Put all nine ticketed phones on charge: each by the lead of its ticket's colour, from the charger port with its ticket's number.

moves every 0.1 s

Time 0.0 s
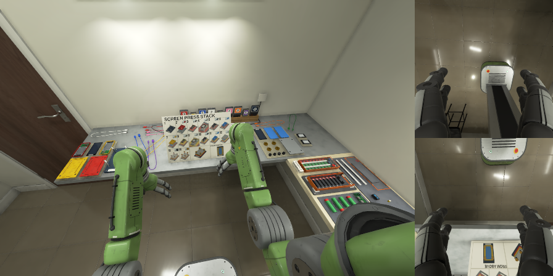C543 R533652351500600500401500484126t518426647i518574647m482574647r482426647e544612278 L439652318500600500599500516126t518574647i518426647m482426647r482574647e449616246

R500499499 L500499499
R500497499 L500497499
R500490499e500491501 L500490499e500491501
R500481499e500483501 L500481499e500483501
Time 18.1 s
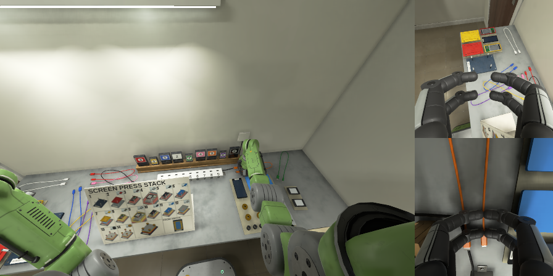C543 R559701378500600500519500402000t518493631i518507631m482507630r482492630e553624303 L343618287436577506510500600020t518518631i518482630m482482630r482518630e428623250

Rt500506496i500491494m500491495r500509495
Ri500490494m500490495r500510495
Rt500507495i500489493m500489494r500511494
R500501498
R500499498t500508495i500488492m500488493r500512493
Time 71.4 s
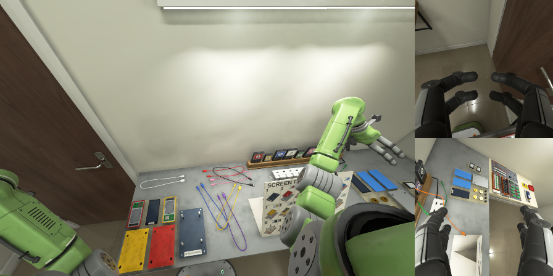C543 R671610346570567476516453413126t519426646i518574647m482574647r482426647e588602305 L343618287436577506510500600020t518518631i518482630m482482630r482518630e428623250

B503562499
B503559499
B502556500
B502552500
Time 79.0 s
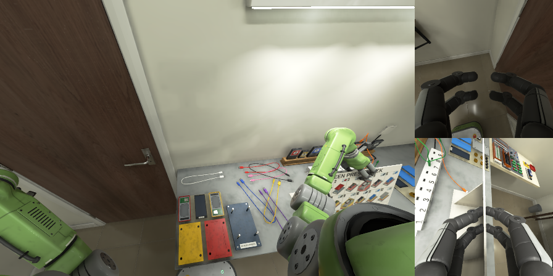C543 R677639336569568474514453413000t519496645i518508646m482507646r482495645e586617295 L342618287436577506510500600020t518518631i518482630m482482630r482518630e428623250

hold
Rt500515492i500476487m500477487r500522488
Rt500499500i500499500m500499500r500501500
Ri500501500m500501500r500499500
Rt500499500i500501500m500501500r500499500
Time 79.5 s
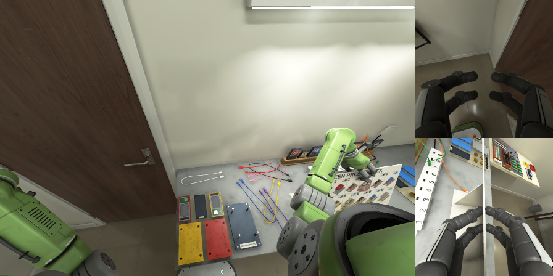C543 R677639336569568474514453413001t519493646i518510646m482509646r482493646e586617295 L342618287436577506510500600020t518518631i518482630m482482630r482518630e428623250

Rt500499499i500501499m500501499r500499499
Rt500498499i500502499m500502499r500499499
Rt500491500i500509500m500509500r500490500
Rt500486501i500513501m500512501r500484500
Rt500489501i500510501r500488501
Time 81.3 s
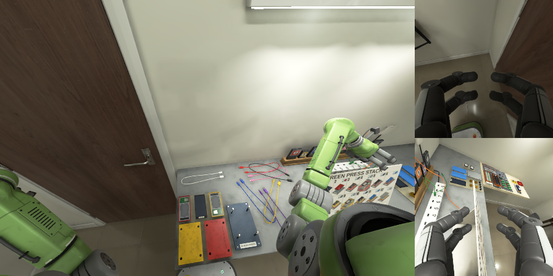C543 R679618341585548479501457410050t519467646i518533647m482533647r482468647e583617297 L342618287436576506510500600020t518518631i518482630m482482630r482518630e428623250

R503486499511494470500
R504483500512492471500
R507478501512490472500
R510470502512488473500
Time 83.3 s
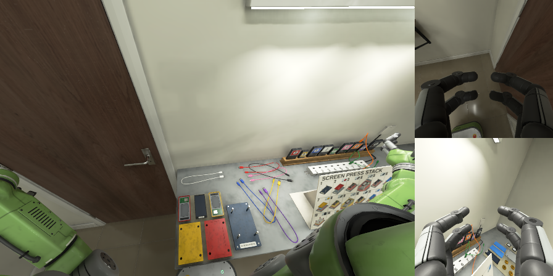C543 R689593343567491574567464435051t519467646i518533647m482533647r482467647e577604264 L342618287436576506510500600020t518518631i518482630m482482630r482518630e428623250

R491520498485504517500e492504499
R491519499485508518500
R492519499484512519500
R492517500484517519500
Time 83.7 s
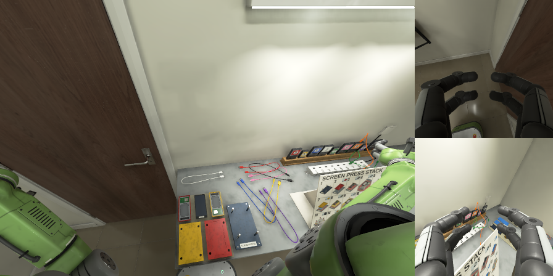C543 R686601343571519568570466437051t519467646i518533647m482533647r482467647e575605265 L343618287436577506510500600020t518518631i518482630m482482630r482518630e428623250

R491514500485521519500
R491513500486524517500
R491512500486526515500
R492511500487527513500
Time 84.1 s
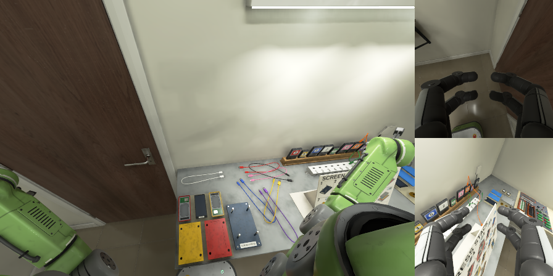C543 R682609342579552534555467423051t519467646i518533647m482533647r482467647e577599274 L342618287436577506510500600020t518518631i518482630m482482630r482518630e428623250

R493511501488527512500
R494512501488528510500
R494511501488528509500
R494511500490524507500
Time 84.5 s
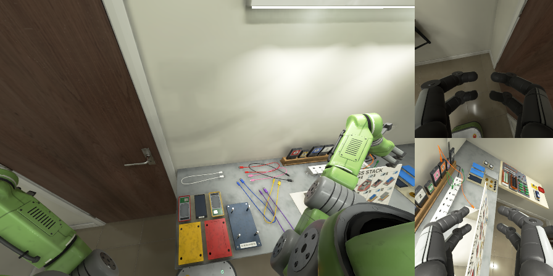C543 R679614342575565493527459413051t519467646i518533647m482533647r482467647e583590289 L342618287436577506510500600020t518518631i518482630m482482630r482518630e428623250

R493510499492519505500
R492512498495511503500
R492514497
R494511497500501500500
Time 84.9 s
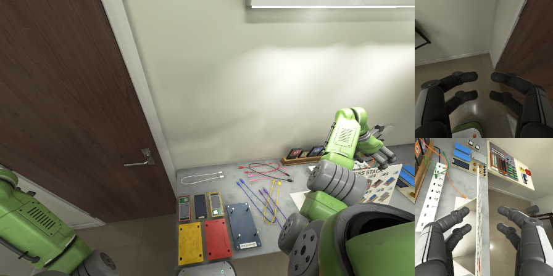C544 R676620341569568474514453413051t519467646i518533647m482533647r482467647e585586296 L342618287436577506510500600020t518518631i518482630m482482630r482518630e428623249

Re500528502
hold
hold
hold
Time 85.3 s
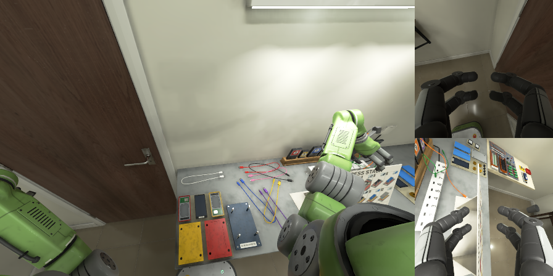C543 R676621341569567474513453413051t519467646i518533647m482533647r482467647e585587297 L343618287436577506510500600020t518518631i518482630m482482630r482518630e428623250

hold
R499505498t500504500i500495500m500495500r500505500e500508500 Le500499500
R499513497t500510500e500516499 Le500498500
R500523494i500495500m500495500r500505500
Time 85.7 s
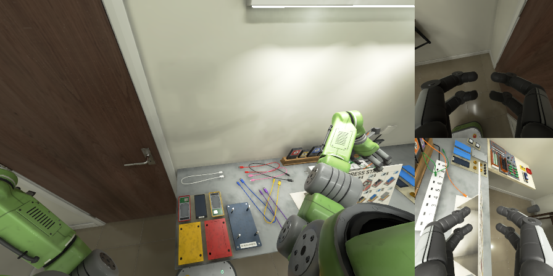C543 R676623341569568474513453413043t519471646i518530647m482530647r482470647e585590297 L343617287436577506510500600020t518518631i518482630m482482630r482518630e428622250

R501527492t500504500i500495500m500494500r500505500
R501528490t500502500i500495500m500494500r500505500
R500525490t500503500i500494499m500494499r500505499
R500518491t500513496i500482494m500483494r500517494
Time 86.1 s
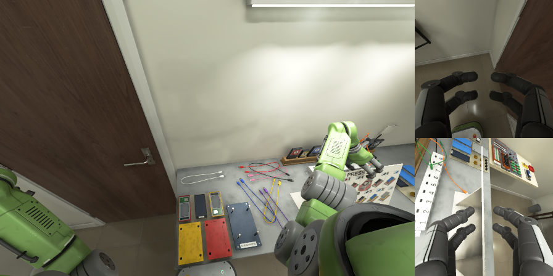C543 R676634338569568474513453413032t519477646i518524647m482523647r482476646e584596294 L342617287436577506510500600020t518518631i518482630m482482630r482518630e428622250

R500512493t500503500i500495499m500495499r500505499
Rt500497501i500503501m500504501r500497501
Rr500492503
hold
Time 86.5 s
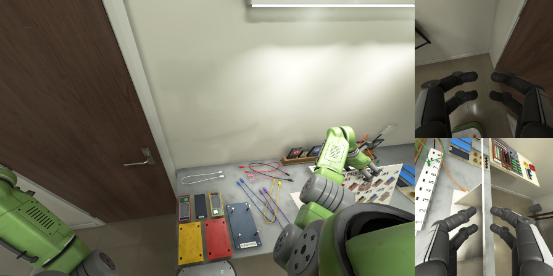C543 R676637336569567474513453413026t519479646i518521646m482521646r482479646e584597293 L342617287436577506510500600020t518518631i518482630m482482630r482518630e428622250

Rt500504500i500497501m500497501r500503501
hold
Rt500505500
Rt500504500i500495500m500494500r500505500
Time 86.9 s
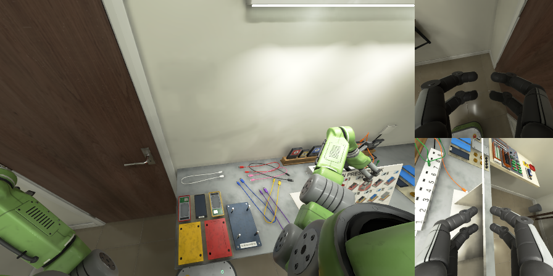C543 R676637336569567474513453413020t519482646i518519647m482519647r482481647e584597293 L342617287436577506510500600020t518518631i518482630m482482630r482518630e428622250

Rt500504500i500494500m500494500r500505500
Rt500504500i500494500m500494500r500505500
Rt500504500i500494500m500494500r500505500
Rt500504500i500494500m500494500r500505500
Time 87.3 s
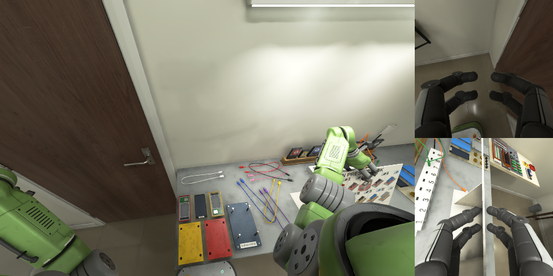C543 R676637336569567474513453413009t519487646i518512647m482512647r482487647e584597293 L342617287436577506510500600020t518518631i518482630m482482630r482518630e428622250

Rt500504500i500494500m500494500r500505500
Rt500504501i500494500m500494500r500505500
Rt500504500i500499499m500499499r500505500
Rt500501500i500497499m500497499r500501500
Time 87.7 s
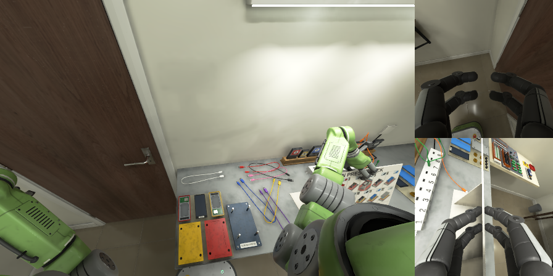C543 R676637336569567474513453413001t519492647i518509647m482508647r482492647e584597293 L343617287436577506510500600020t518518631i518482630m482482630r482518630e428622250

R500500499t500512494i500480490m500480490r500518491
Rt500523486i500464477m500464477r500533478
Rt500530479i500456465m500456465r500542466
Ri500458466
Rm500458466
Rr500541468
hold
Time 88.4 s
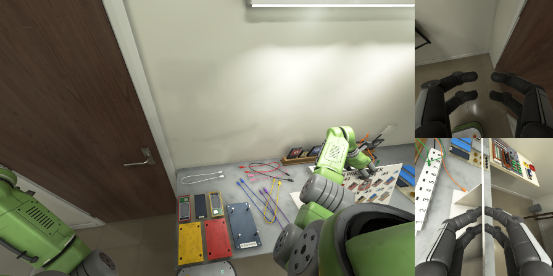C543 R676638336569567474514453413000t519494646i518506646m482505646r482493646e584597293 L342617287436577506510500600020t518518631i518482630m482482630r482518630e428622250

hold
hold
hold
R500500498
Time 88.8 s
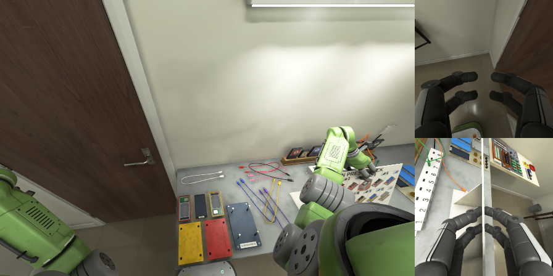C543 R676637336569567474513453413000t519494646i518506646m482505646r482493646e584597293 L342617287436577506510500600020t518518631i518482630m482482630r482518630e428622250

hold
hold
hold
R499493498 Le503496499
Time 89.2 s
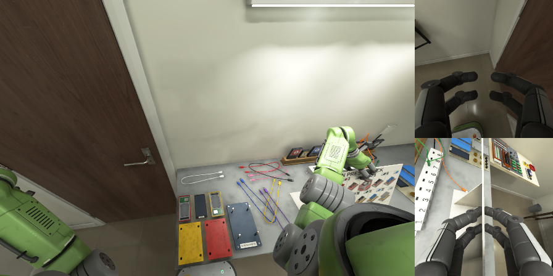C543 R677638336569567474513453413000t519494646i518506646m482505646r482493646e584598293 L342617287436577506510500600020t518518631i518482630m482482630r482518630e428622250

R499484498
R500472499
R499465498500498500500
R497463494500494500500
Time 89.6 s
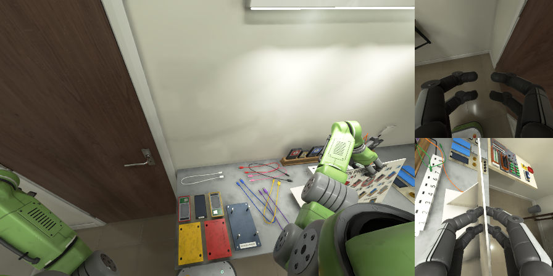C543 R676628336570568476515453413000t519494645i518506646m482505646r482493646e583595292 L342619287436576506510500600020t518518631i518482630m482482630r482518630e429622249

R495469489500490500500
R495480485500487500500
R496489484500485500500
R496496484499485500500
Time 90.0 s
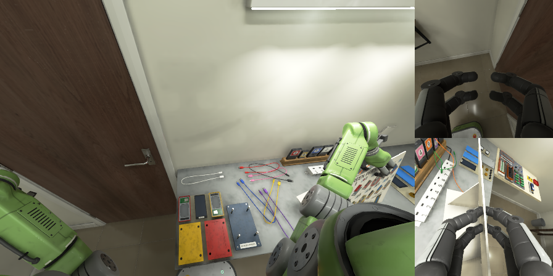C543 R675622331573568490532453417000t519494645i518506646m482505646r482493646e579597284 L343619287436577506510500600020t518518631i518482630m482482630r482518630e429622249

R496498485499485500500
R496499485500485500500
R496498484500486500500
R496498484500486500500
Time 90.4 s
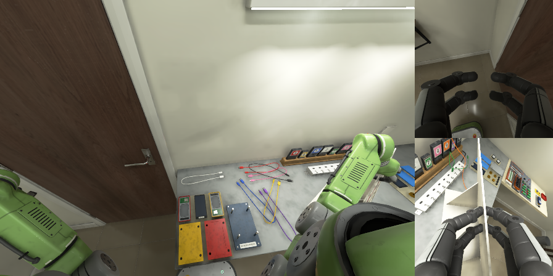C543 R674622326573568505548453426000t519494645i518506646m482505646r482493646e574601274 L342619287436577506510500600020t518518631i518482630m482482630r482518630e429622249

R497498484500485500500
R497499483500485500500
R497499483500485500500
R498499483499485500500
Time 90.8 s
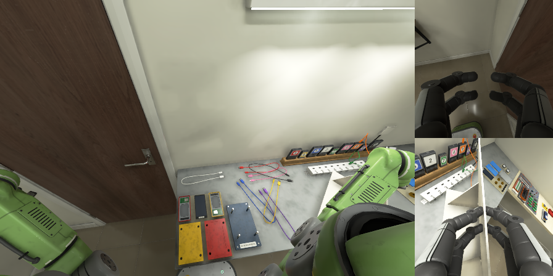C543 R673622321571568519561453436000t519494645i518506646m482505646r482493646e570607266 L342619287436577506510500600020t518518631i518482630m482482630r482518630e429622250

R498499482499485500500
R498499482500486500500
R498499483500486500500
R499499483500485500500
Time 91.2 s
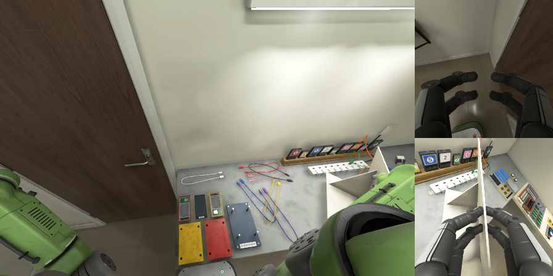C543 R672622314565568535574453453000t519494645i518506646m482505646r482493646e568610261 L342619287436577506510500600020t518518631i518482630m482482630r482518630e429622250

R499498482500485500500
R499498482500486500500
R499498484500487500500
R500499487500489500500
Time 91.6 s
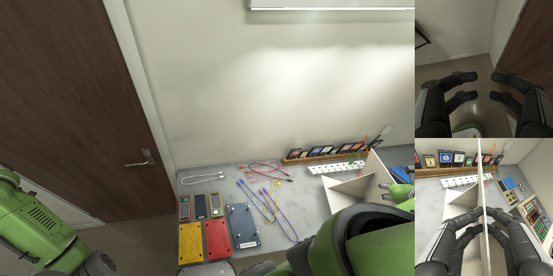C543 R672621308557567547582453468000t519494645i518506646m482505646r482493646e569610257 L342619287436577506510500600020t518518631i518482630m482482630r482518630e429622250

R500499490500492500500
R500499494
hold
hold
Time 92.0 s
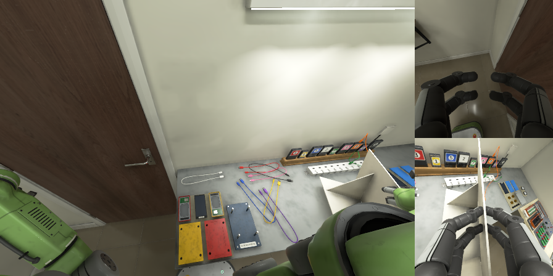C543 R672622306554568550584453472000t519494645i518506646m482505646r482493646e570610256 L342619287436577506510500600020t518518631i518482630m482482630r482518630e429622250

hold
hold
R499499498500499499500
B500497500
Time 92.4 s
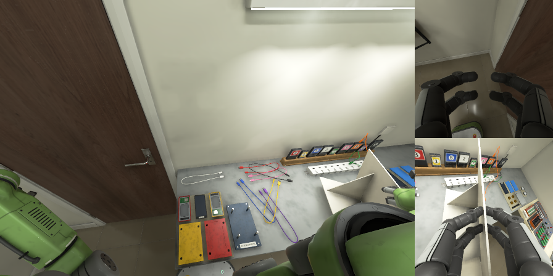C543 R672622306554567550584453473000t519494645i518506646m482505646r482493646e570610256 L342619287436577506510500600020t518518631i518482630m482482630r482518630e429622250

B499493500
B499488500
B499484500
B498479500
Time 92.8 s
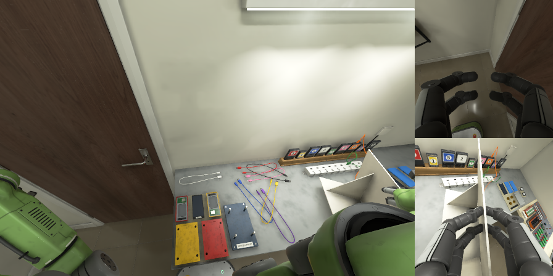C543 R672621306554567551584453473000t519494645i518506646m482505646r482493646e570610256 L343619287436577506510500600020t518518631i518482630m482482630r482518630e429622250

B497474500
Rt499528481m500459467r500541467 B497469500
B498465500
B497460500
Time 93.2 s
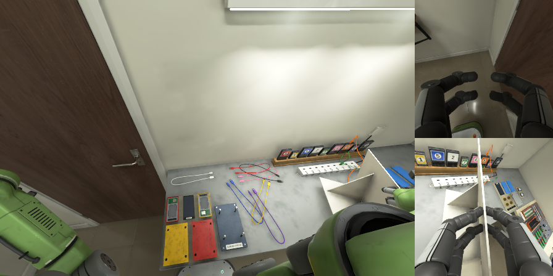C543 R672621306554567551584453473000t518494645i518506646m482505646r482493646e568610256 L343619287436577506510500600020t518518631i518482630m482482630r482518630e427622250

B496456500
B496453500
B496449500
B495446500
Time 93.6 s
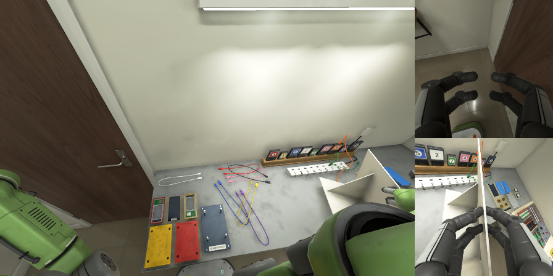C543 R672621306554567551584453473000t518494645i518506646m482505646r482493646e567610256 L343619287436577506510500600020t518518631i518482630m482482630r482518630e426622250

R501499499 B495442500
B495440500
B495437500
B494435500
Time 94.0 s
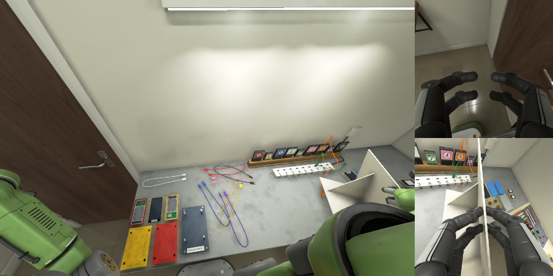C543 R672621306554567551584453473000t518494645i518506646m482505646r482493646e567610256 L343619287436577506510500600020t518518631i518482630m482482630r482518630e426622249

B494433500
B494432500
B494430500
B494429500
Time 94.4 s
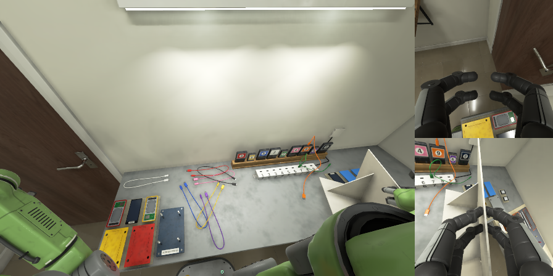C543 R672622306554567551584453473000t518494645i518506646m482505646r482493646e570610256 L342619287436577506510500600020t518518631i518482630m482482630r482518630e429622250

B494428500
B494429500
B494429500
B493429500
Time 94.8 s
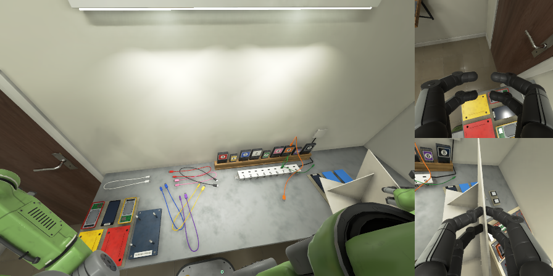C543 R672622306554567551584453473000t518494645i518506646m482505646r482493646e566610256 L342619287436576506510500600020t518518631i518482630m482482630r482518630e425622249

B494430500
B494432500
B494433500
B494434500
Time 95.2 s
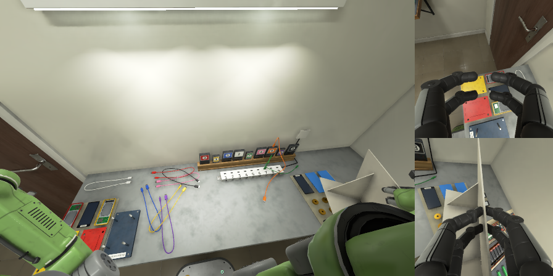C543 R672622306554567551584453473000t518494645i518506646m482505646r482493646e570610256 L342619287436576506510500600020t518518631i518482630m482482630r482518630e429622250

B495436500
B495439500
B495442500
B495445500
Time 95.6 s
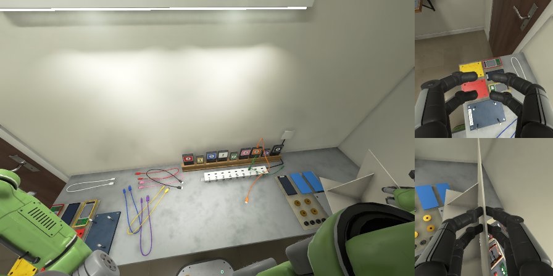C543 R671622306554567551584453473000t518494645i518506646m482505646r482493646e566610256 L342619287436576506510500600020t518518631i518482630m482482630r482518630e425622249

B495448500
B496452500
B496456500
B497460500
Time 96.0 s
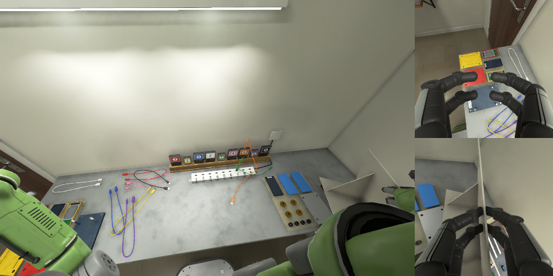C543 R671622306554567551584453473000t518494645i518506646m482505646r482493646e567610256 L342619287436576506510500600020t518518631i518482630m482482630r482518630e426622250

B497464500
B497469500
B497473500
B498478500
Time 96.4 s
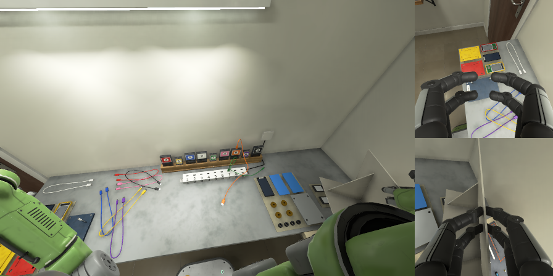C543 R671622306554567551584453473000t518494645i518506646m482505646r482493646e568610256 L342619287436576506510500600020t518518631i518482630m482482630r482518630e427622249

B499482500
B499487500
B499492500
hold
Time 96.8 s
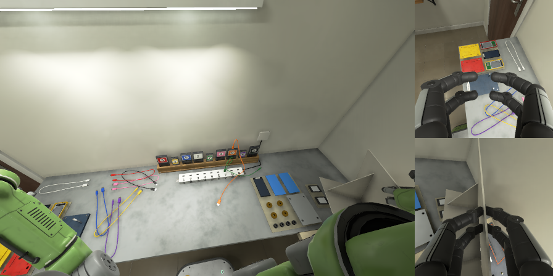C543 R671622306554567551584453473000t518494645i518506646m482505646r482493646e569610256 L342619287436576506510500600020t518518631i518482630m482482630r482518630e428622249

Rt500527482i500457466r500541468
hold
hold
hold
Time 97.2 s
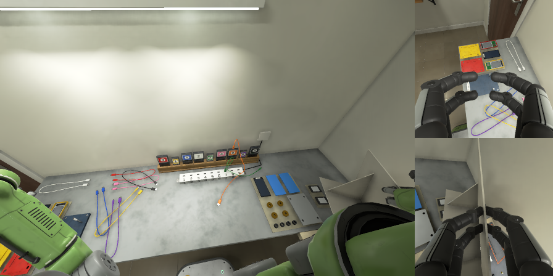C543 R672621306554567551584453473000t519494645i518506646m482505646r482493646e570610256 L343619287436577506510500600020t518518631i518482630m482482630r482518630e429622250

hold
R504499505500498500500e506502502
R506499512500496500500
R510499522500492500500
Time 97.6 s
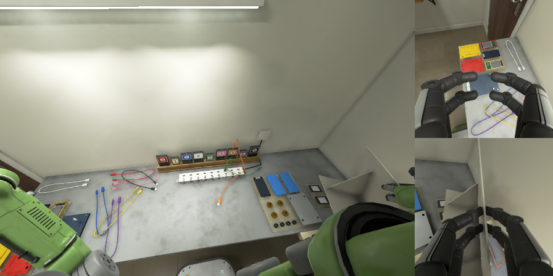C543 R673621310552567553585453476000t519494645i518506646m482505646r482493646e572610257 L342618287436577506510500600020t518518631i518482630m482482630r482518630e429622250

R515499529500489499500
R519499536500487499500
R521499540500487499500
R521499543500487500500
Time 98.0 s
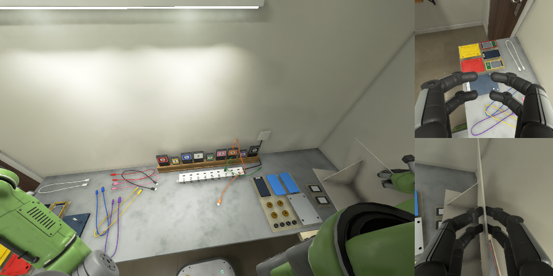C543 R681621326542568561588453492000t519494645i518506646m482505646r482493646e585606263 L342618287436577506510500600020t518518631i518482630m482482630r482518630e428622250

R520500543500488500500
R518500543500490499500
R517500543500492499500
R516501543500493499500
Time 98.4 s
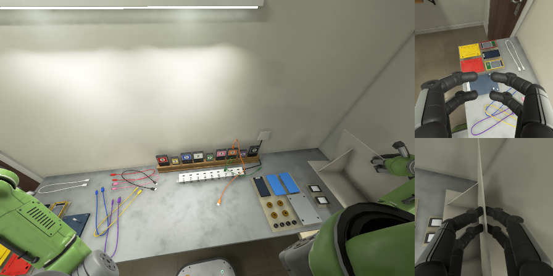C543 R688622342533568565589454503000t519494645i518506646m482505646r482493646e598599271 L342618287436577506510500600020t518518631i518482630m482482630r482518630e428622250

R516503542501494499500i500457465
R514511536501495499500
R511517528500496499500
R505522515
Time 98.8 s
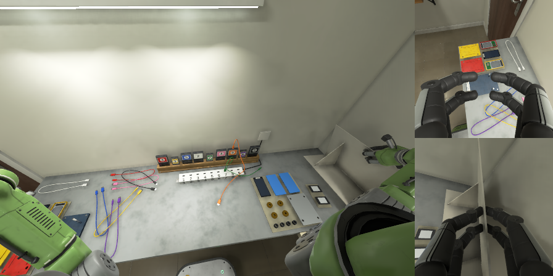C543 R694628359528568568588454511000t519494645i518506646m482505646r482493646e608593280 L342618287436577506510500600020t518518631i518482630m482482630r482518630e428622249

R501521505
R498517499
R497510497
R492507497
